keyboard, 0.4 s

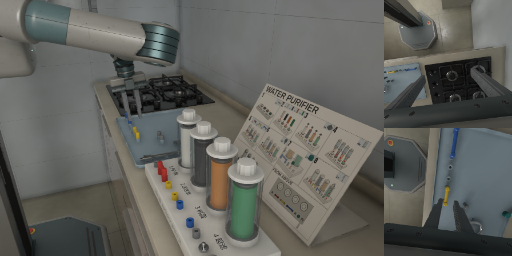R -228 429 1087, 9 100 3, 92 -10 37, 30. L -472 81 1531, 0 100 0, -38 0 93, 128. Base. Camera 532, 0 40 91, 100 1 0

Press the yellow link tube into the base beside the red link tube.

R> a1 f13 w1
